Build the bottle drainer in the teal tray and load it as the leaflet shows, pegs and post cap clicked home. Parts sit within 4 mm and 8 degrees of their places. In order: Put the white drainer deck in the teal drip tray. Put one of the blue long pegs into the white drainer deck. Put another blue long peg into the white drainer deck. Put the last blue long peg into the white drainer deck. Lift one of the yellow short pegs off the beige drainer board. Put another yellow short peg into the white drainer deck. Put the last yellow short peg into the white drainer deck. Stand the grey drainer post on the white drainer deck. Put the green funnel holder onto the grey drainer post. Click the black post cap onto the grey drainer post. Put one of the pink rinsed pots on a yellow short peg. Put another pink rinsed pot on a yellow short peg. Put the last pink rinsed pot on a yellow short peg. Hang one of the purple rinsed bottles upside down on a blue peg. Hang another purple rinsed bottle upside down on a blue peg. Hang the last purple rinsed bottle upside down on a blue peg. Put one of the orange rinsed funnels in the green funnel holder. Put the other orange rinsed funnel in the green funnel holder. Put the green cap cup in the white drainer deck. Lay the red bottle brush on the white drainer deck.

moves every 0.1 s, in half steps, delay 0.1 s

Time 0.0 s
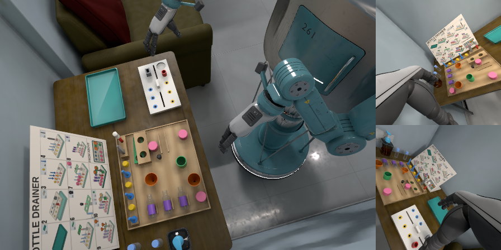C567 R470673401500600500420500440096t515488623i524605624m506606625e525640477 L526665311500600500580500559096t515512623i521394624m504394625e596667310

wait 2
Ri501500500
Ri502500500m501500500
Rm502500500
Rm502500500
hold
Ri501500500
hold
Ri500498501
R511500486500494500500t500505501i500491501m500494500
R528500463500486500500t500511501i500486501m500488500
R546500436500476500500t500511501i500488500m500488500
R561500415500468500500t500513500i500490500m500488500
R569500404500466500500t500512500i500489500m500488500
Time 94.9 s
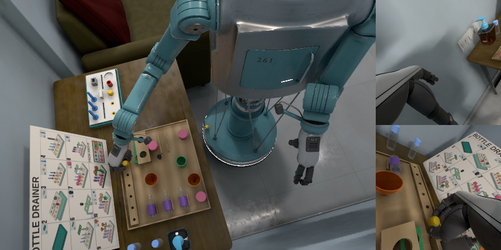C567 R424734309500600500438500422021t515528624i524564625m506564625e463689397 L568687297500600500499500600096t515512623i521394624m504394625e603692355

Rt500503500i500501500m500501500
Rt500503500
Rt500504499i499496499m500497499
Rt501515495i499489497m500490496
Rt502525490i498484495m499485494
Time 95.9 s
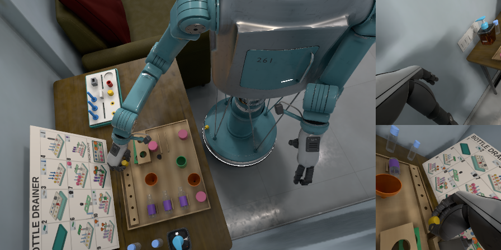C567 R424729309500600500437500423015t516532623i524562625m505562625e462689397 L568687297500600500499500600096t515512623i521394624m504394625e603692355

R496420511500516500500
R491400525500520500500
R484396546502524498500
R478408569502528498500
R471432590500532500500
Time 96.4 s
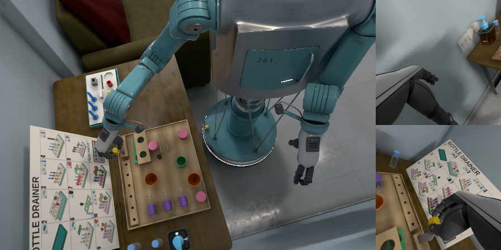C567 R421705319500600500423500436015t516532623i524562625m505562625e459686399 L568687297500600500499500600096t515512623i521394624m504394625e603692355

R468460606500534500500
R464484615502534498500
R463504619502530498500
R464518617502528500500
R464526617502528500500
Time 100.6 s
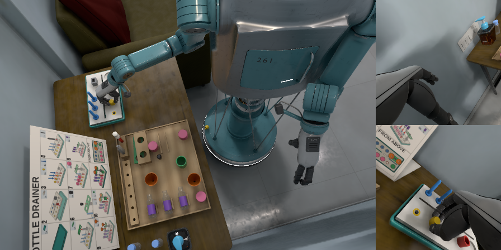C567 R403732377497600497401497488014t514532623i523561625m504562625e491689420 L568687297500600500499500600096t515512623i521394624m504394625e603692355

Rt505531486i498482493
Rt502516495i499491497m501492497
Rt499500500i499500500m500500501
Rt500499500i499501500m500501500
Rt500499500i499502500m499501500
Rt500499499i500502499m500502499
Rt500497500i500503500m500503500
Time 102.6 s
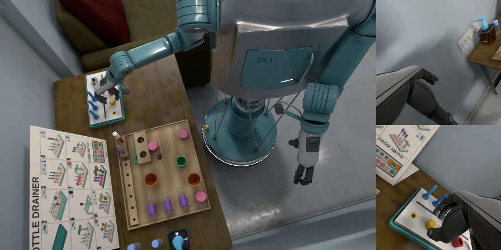C567 R405722376498600497401497490033t515523624i524571625m506571625e490688421 L568687297500600500499500600096t515512623i521394624m504394625e603692355

R585482456503520496500e529510490
R596498450503520496500e521496508
R596504452503516496500e511492517
R587506457500514498500e500492512
R573506464500512498500e490496508
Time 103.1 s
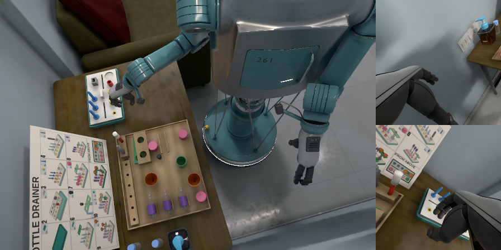C567 R428719365499600500400499507033t515523624i524571625m506571625e495688422 L568687297500600500499500600096t515512623i521394624m504394625e603692356

R552506474500508498500e483496505
R534504483501504496500e481496504
R518502491500502498500e485496501
hold
hold
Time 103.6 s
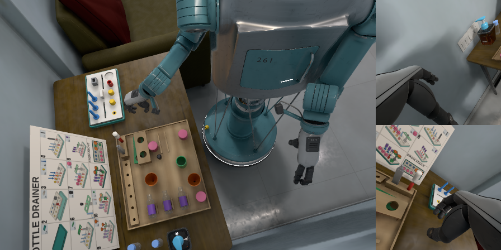C567 R439720360500600500401500512033t515523624i524571625m506571625e492688423 L568687297500600500499500600096t515512623i521394624m504394625e603692355

hold
hold
B499501500
B498503500
B497506500
B496508500
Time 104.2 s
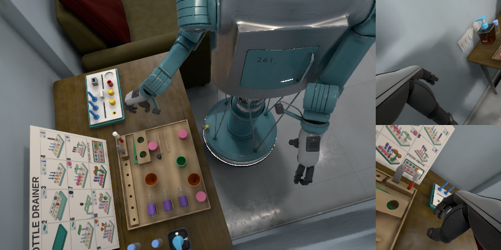C567 R440720360500600500401500512033t515523624i524571625m506571625e493688423 L569687297500600500499500600096t515512623i521394624m504394625e604692356

B495510500
B494511500
B493512500
B493513500
R500500500 B493513500
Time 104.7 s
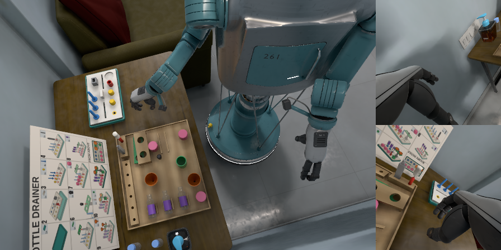C567 R446720363500600500401500512033t515523624i524571625m506571625e499688427 L575687301500600500499500600096t515512623i521394624m504394625e611692360

B493512500
B494511500
B494511500
B495509500
B496507500
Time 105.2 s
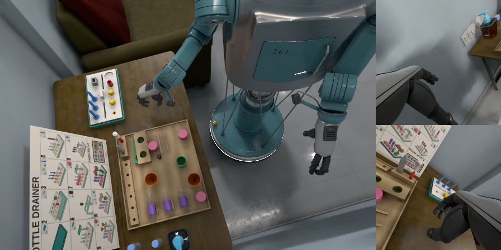C567 R452720367500600500401500512033t515523624i524571625m506571625e505688430 L582687304500600500499500600096t515512623i521394624m504394625e617692363

B497505500
B498503500
hold
hold
hold
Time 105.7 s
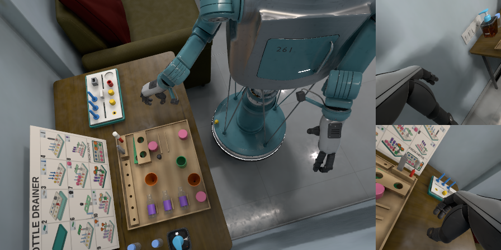C567 R454719368500600500401500512033t515523624i524571625m506571625e507688431 L584687306500600500499500600096t515512623i521394624m504394625e618692364

hold
hold
hold
B499501500
B499502500
B498503500
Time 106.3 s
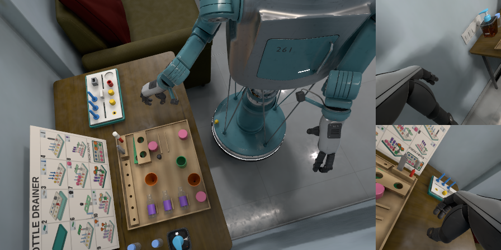C567 R454720369500600500401500512033t515523624i524571625m506571625e507688432 L584687306500600500499500600096t515512623i521394624m504394625e619692364

B497504500
B497505500
B496506500
B496507500
B495508500
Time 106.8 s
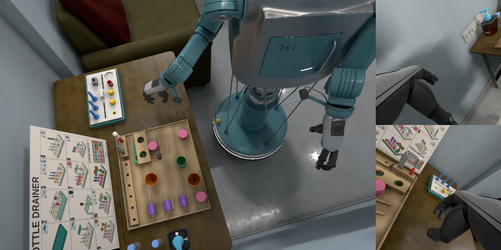C567 R457720370500600500401500512033t515523624i524571625m506571625e510688434 L587687308500600500499500600096t515512623i521394624m504394625e622692366

B494509499
B494510499
B493510500
B493511500
B493512500
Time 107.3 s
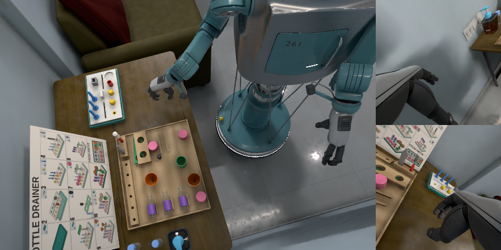C567 R463720374500600500401500512033t515523624i524571625m506571625e516688437 L592687311500600500499500600096t515512623i521394624m504394625e627692370

B492512500
B491512500
B491513499
B492514499
B492514500
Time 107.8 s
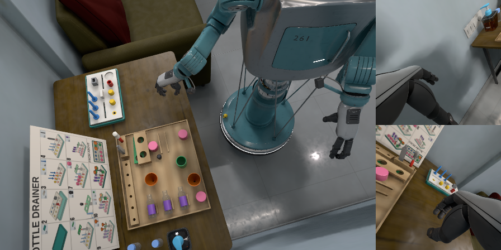C567 R470720379500600500401500513033t515523624i524571625m506571625e523688442 L599687316500600500499500600096t515512623i521394624m504394625e634692375

B491514500
B491514500
B491513500
B491513500
B491514499
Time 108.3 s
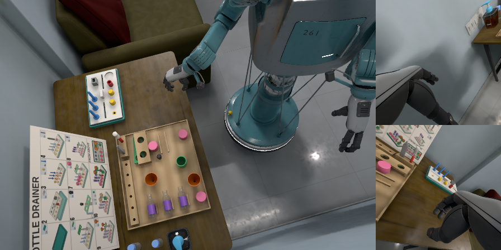C567 R477720384500600500401500513033t515523624i524571625m506571625e530688447 L607687321500600500499500600096t515512623i521394624m504394625e642692380

B492514499
B492513500
B492512500
B492512500
B493511500
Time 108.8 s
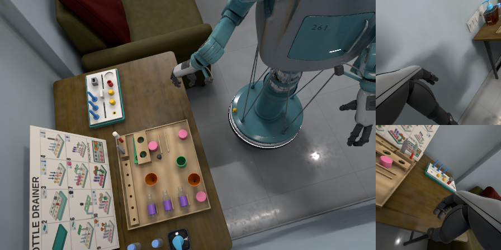C567 R484720389500600500401500513033t515523624i524571625m506571625e538688452 L614687326500600500499500600096t515512623i521394624m504394625e649692384

B493510499
B493510499
B494509500
B495508500
B496508500
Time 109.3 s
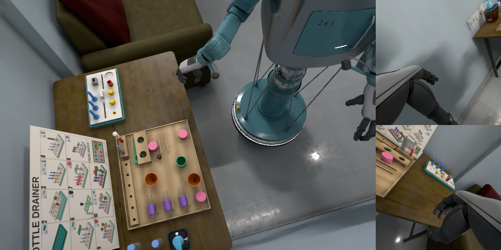C567 R490719393500600500401500513033t515523624i524571625m506571625e543688456 L619687329500600500499500600096t515512623i521394624m504394625e654692388

B496507500
B496505500
B497504500
B498504500
hold
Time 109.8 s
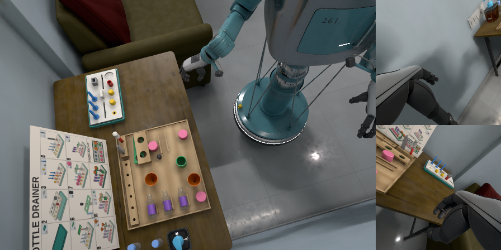C567 R492720395500600500401500513033t515523624i524571625m506571625e546688457 L622687331500600500499500600096t515512623i521394624m504394625e657692390

B499501500
hold
hold
hold
hold
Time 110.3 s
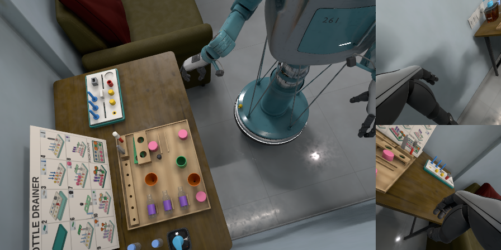C567 R493720395500600500401500513033t515523624i524571625m506571625e546688458 L622687331500600500499500600096t515512623i521394624m504394625e657692390

Rt500497501i499504502m500497499
Rt500487502i497515503m499484488
Rt500475501i496527501m499476472
Rt501470498i495529497m500477456
Rt501477497i494520496m501490465
Ri495509497m501497482
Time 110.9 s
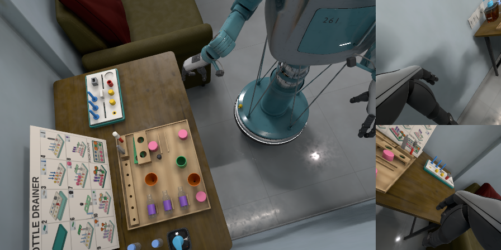C567 R493720395500600500401500513061t515496625i519600626m506544588e546688458 L622687331500600500499500600096t515512623i521394624m504394625e657692390

Rm500499494
Rm500499496
R502502500t500506501i500498501m500500496
R517510506502502498500t500511501i500492501e502494511
R538520512504506499500t500515501i500489502e500486520
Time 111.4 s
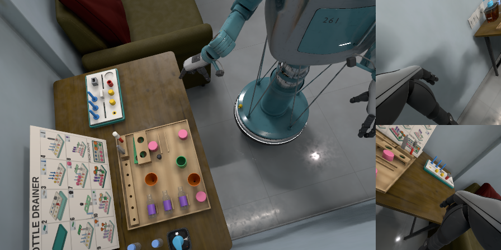C567 R493720395500600500401500513067t516492624i516604624m506543575e546687458 L622687331500600500499500600096t515512623i521394624m504394625e657692390

R559536520509510498500t500512500i500488500e498480530
R576552528511512496500t499512500i499488500e492478531
R581564531511514496500t499512500i499489500e488480526
R579572533511514496500t500514500i500488500e509490514
R571580533513514497500t500512500i500488500e535502501
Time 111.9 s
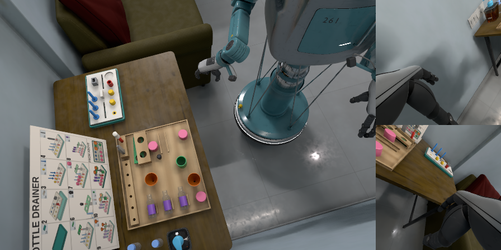C567 R511733402503600508403500523038t515512625i515585625m506543574e546682465 L622687331500600500499500600096t515512623i521394624m504394625e657692390

R564586534513516495500i500489500e543510490
R557590532513516495500t501506499i501492499m500500499e519512486
R549592531513516497500t500498500i500499500m500501500e508514481
R541584529511514496500t500501500i500496500m500501500e496514481
R536572524509512496500t501514497i502484497m500500498e483512482
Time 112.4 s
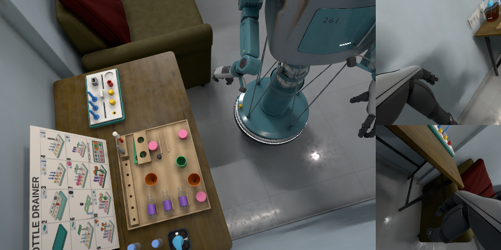C567 R527756411508598520407500537023t515521624i515573625m506544574e551686461 L622687331500600500499500600096t515512623i521394624m504394625e657692390

R525554519507508497500t500503500i500497500m500499500e475510485
R516536511504504499500t500498500i500504500e476508487
R509518506502502498500e485504493
R504506503500502498500i499505501m500500501
R500500500
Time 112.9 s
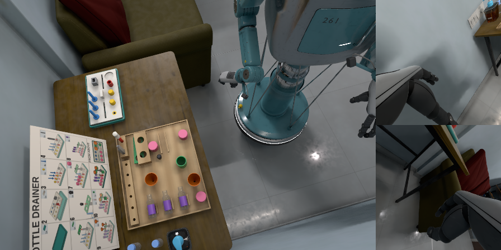C567 R532767415510597524409499542020t515523624i516571625m506543574e547687458 L622687331500600500499500600096t515512623i521394624m504394625e657692390

hold
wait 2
R500502500 L500502500
R500508500e484506499 L500508500e500508498
R500516500e472514496 L500518500e500518498
R500524500e471522494 L500528498e496528499
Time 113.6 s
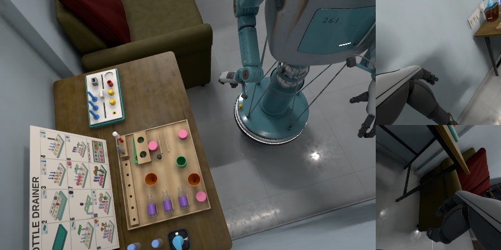C567 R532768415511597524409500542021t515522624i515573626m506543574e544689458 L622688331500600500499500600096t515512623i521394624m504394625e657694390

R500532500e473528494 L500538498502500500500e494538499
R500542500e473536492 L500550498504500501500e496544499
R500548500e476538489 L501562496504500499500e500548502
R500552502e478538487 L499568494504500499500e503550505
R500550502e486538489 L499566496504500501500e504548503
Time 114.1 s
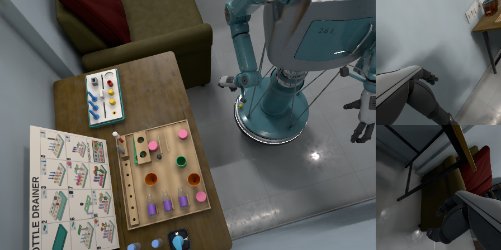C567 R532779415511597524409500542021t515522624i515573626m506543574e537698455 L622701331500600503499497600096t515512623i521394624m504394625e657705390

R498544500502500500500e493538493 L501558496506500501500e500546498
R500542500e497536493 L501554496e499546496
R502542500e499536496 L499556496504500499500e499546496
R500540500e498534498 L500554498504500499500e499546496
R500540500e500534498 L501556496506500501500e499546496
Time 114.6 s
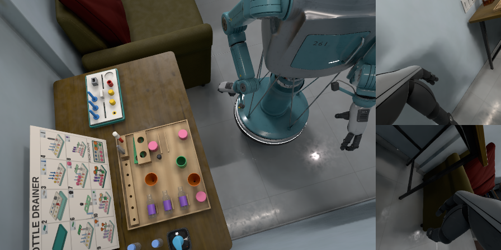C567 R532791416511596525409499542021t515522624i515573626m506543574e536708453 L622717330500600507499493600096t515512623i521394624m504394625e657718390

R500540500e498534498 L501554496506500501500e499546496
R500542500e499534496 L499558496506500499500e500546498
R500540500e499532496 L499556496504500499500e500544498
R500540500e501532496 L500554498504500501500e500544498
R500538500e500532498 L500554498504500501500e501546496
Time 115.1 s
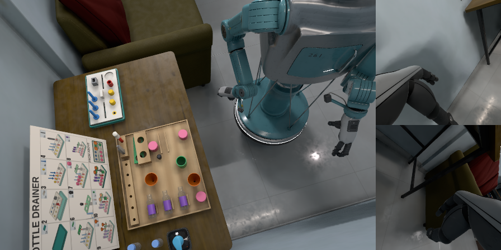C567 R532802416511596525409499542021t515522624i515573626m506543574e536717452 L622732329500599512499488599096t515512623i521394624m504394625e657730389

R500540502e499532496 L500558498506500499500e499546496
R500544500e499534494 L501560496506500499500e498546498
R500542500e499532494 L501556496506500501500e499546496
R500540500e499532496 L500556498506500501500e499546496
R500542500e499532494 L498562498506500499500e501546496
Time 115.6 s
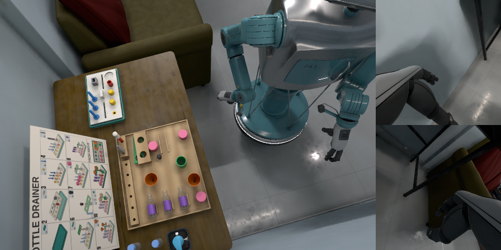C567 R532813416511596525409499542021t515522624i515573626m506543574e536726451 L622748328499599517499483599096t515512623i521394624m504394625e657743388

R500542500e501532494 L498562498506500499500e500546498
R500540500e499532494 L500556498506500499500e499546496
R500540500e499532494 L500558498506500501500e499546496
R500542500e500532492 L500560498506500501500e500546498
R500542498e500532492 L500560500506500499500e500546498
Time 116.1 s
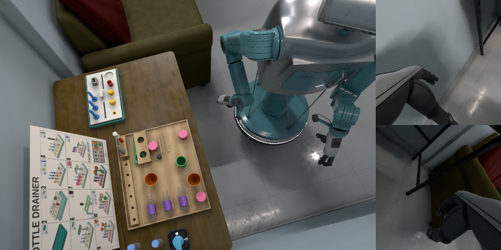C567 R532824416511596525409499542021t515522624i515573626m506543574e536735449 L622764328499597523499477597096t515512623i521394624m504394625e657755388

R500542498e500532492 L500556500506500499500e499544496
R500536498e499528494 L500550500506500499500e497544493
R500528498498500500500e498522498 L500538500506500501500e496542491
R498518500e498514500 L500526500e497528493
R498510500 L500512500e498512498
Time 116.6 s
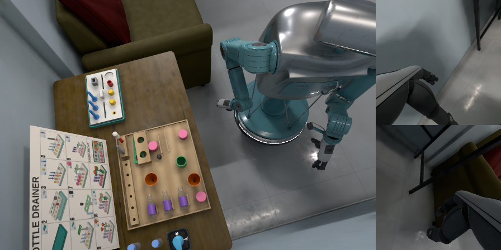C567 R532834415511596524409500542021t515522624i515573626m506543574e536741447 L622777328499596528499472596096t515512623i521394624m504394625e657766386

R500504500
hold
L500504500
hold
hold
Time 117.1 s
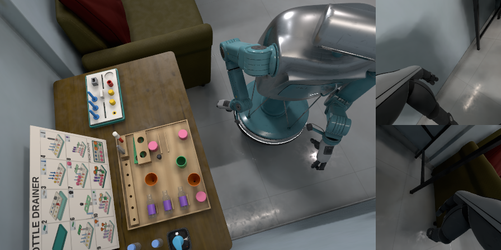C567 R532834415511597524409500542021t515522624i515573626m506543574e536742447 L622778328499596528499472596096t515512623i521394624m504394625e657766386

R515510507505508497500
R535520517510520492500e505518485
R554530525515530487500e503526476
R561538533519534486500e504530470
R566540534520538484500e508530469
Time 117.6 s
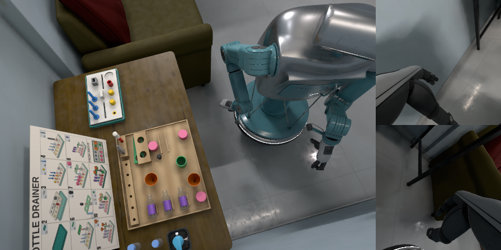C567 R541839419521593529417502556021t515522624i515573626m506543574e538747443 L622778328499596528499472596096t515512623i521394624m504394625e657766386

R564538534520538484500e512528472
R556532528517532487500e519522477
R541524521512522490500
R524514513507514493500
R509506506
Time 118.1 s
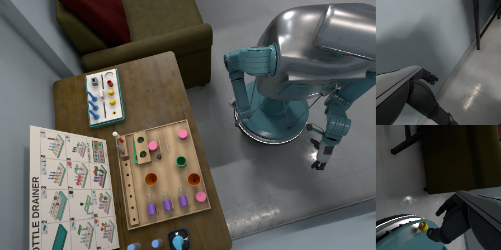C567 R556847427540585534436500577021t515522624i515573626m506543574e542752438 L622778328499596528499472596096t515512623i521394624m504394625e657766386

hold
hold
R505512507498492502500
R513524515498484502500
R515526517498482502500
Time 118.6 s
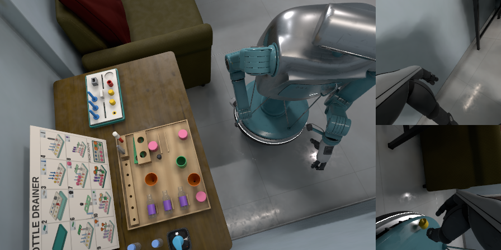C567 R557849429540585534434500575021t515522624i515573626m506543574e543753437 L622778328499596528499472596096t515512623i521394624m504394625e657766386

R513524515498486502500
R508514510500492502500
hold
R500500500
hold
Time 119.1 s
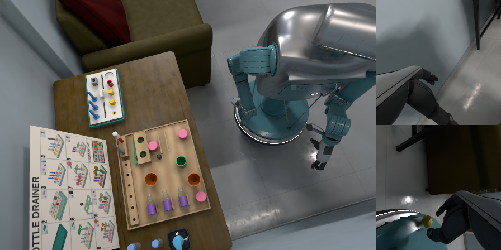C567 R559853431536586537428500569021t515522624i515573626m506543574e545754436 L622778328499596528499472596096t515512623i521394624m504394625e657766386

hold
R500506502
R500514502
R500518500
R500516500
R500514500
R500514500
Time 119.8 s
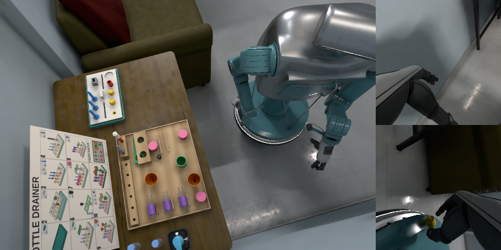C567 R559857432536586537428500569021t515522624i515573626m506543574e546756433 L622778328499596528499472596096t515512623i521394624m504394625e657766386

R500510500
hold
hold
hold
Rt500504500i500493499
hold
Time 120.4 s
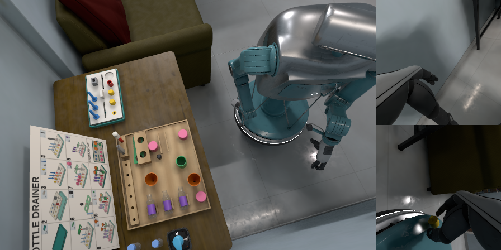C567 R559858431536586537428500569020t515522624i515572626m506543574e546756432 L622778328499596528499472596096t515512623i521394624m504394625e657766386

Ri500494500
Rt500503500i500496500
Rt500503500i500496500
Ri500495500
Rt499503500i500495500
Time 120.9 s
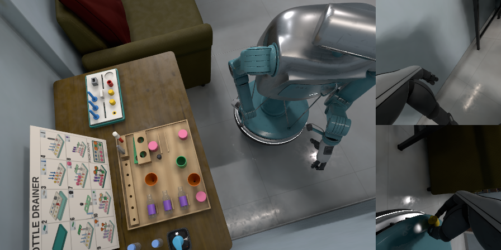C567 R559858432536586537428500569011t516527624i515564626m506543574e546756432 L622778328499596528499472596096t515512623i521394624m504394625e657766386

Rt500501500i500499500
Rt500505499i501496498m500500498
Rt501507498i501493497m500500497
Ri501493498
Rt501508498i501493498m500500497
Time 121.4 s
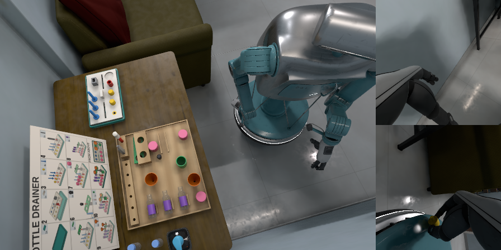C567 R559858432536586537428500569010t515528624i515562625m506543572e546756432 L622778328499596528499472596096t515512623i521394624m504394625e657766386

Rm500500497
Rm500500497
Rm500500497
R500498500
R500496500m500500497
R498492500
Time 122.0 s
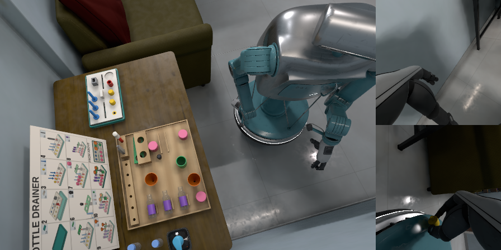C567 R559858431536586537428500569010t515528624i516562625m507543568e546756432 L622778328499596528499472596096t515512623i521394624m504394625e657766386

R498488500m500500497
R498490500
hold
R500498500m500501498
hold
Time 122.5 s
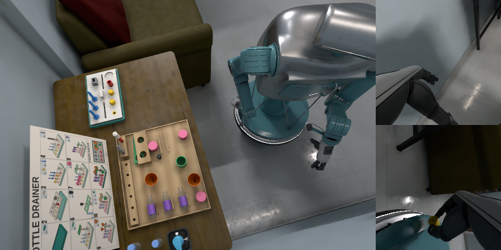C567 R559856431536586537428500569010t515528624i516562625m507543564e546755434 L622778328499596528499472596096t515512623i521394624m504394625e657766386

R500500500
R496492497498498500500
R489474494498494502500
R478460489495490503500
R471456484495490505500e469480522
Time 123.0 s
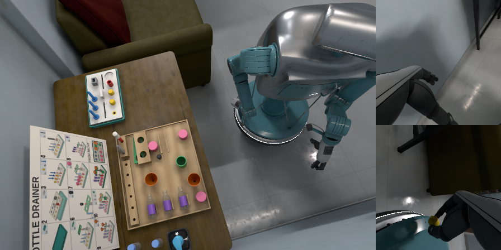C567 R557852430534587537426500567010t515528624i516562625m507544563e543753437 L622778328499596528499472596096t515512623i521394624m504394625e657766386

R462456478493488505500
R453456470491484506500
R446458466491484506500
R444460466493484507500
R444460466493484507500
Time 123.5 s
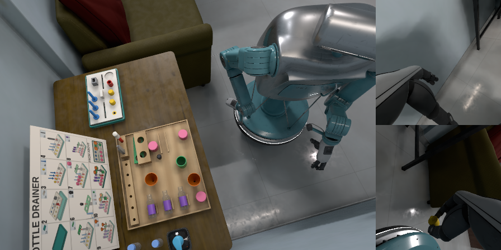C567 R545841423525591534418501557010t515528624i516562625m507544563e533747441 L622778328499596528499472596096t515512623i521394624m504394625e657766386

R445460468493484507500
R453468472493488507500
R466476479495492505500e469486500
R479486485496494501500
hold
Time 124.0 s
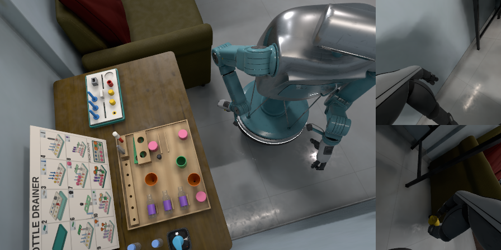C567 R533832415516594530412500547010t515528624i516562625m507544563e525743442 L622778328499596528499472596096t515512623i521394624m504394625e657766386

hold
hold
hold
R500498500
R500494500 L500494500
R500488500e500492502 L500486500e500486498
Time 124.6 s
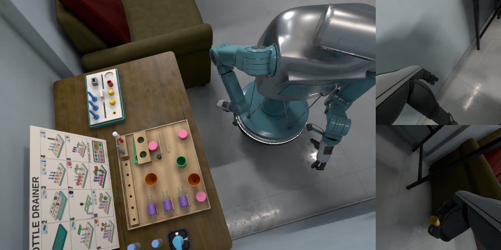C567 R532832415516594530412501547010t515528624i516562625m507544563e524742442 L622777328499596528499472596096t515512623i521394624m504394625e656766386

R500480498e502484502 L500476500e504474499
R500470498e501476504 L500468500e506464499
R500462500500500502500e501470506 L500460500e509458498
R500454500e500466508 L500452500498500500500e511454494
R500448500e498462512 L500446500e506452493
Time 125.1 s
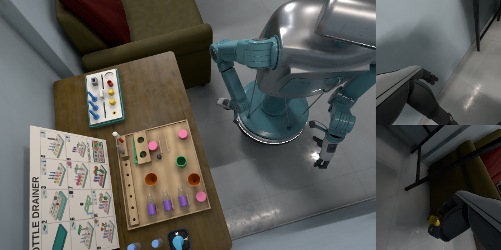C567 R532823415516594529412500547010t515528624i516562625m507544563e525736443 L622767328499596528499472596096t515512623i521394624m504394625e658756385

R500450500e498464510 L500450500e503454495
R498456500e500466508 L500456500e509454494
R500460498e501466506 L502460500e518454491
R500460500e501466506 L500458500e520452490
R500458500e500464508 L500458500e518452491
